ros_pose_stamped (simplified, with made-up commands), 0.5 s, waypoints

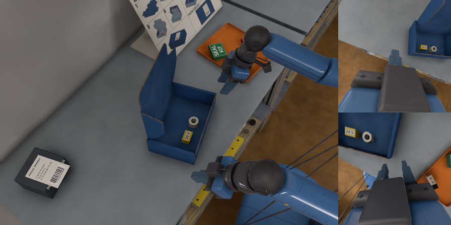R 442 -159 900, 30 16 -94, 45 -90 -1, 40. L 408 208 962, 69 -3 -72, -2 -100 2, 0. Base. Camera 323 530 1818, 23 -48 -85, -92 -38 -4
right_pose: {position: {x: 0.4420, y: -0.1588, z: 0.9000}, orientation: {x: -0.959, y: -0.224, z: -0.166, w: 0.046}}
right_gripper: {position: 0.0400}
left_pose: {position: {x: 0.4079, y: 0.2079, z: 0.9618}, orientation: {x: 0.929, y: -0.006, z: 0.371, w: 0.012}}
left_gripper: {position: 0.0000}
base: {forward: 0.0000, left: 0.0000, turn_left: 0.000}

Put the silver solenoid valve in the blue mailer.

right_pose: {position: {x: 0.3971, y: -0.3337, z: 0.8878}, orientation: {x: -0.900, y: -0.400, z: -0.158, w: 0.071}}
left_pose: {position: {x: 0.4080, y: 0.2078, z: 0.9617}, orientation: {x: 0.929, y: -0.006, z: 0.371, w: 0.012}}
base: {forward: 0.0001, left: 0.0002, turn_left: 0.000}
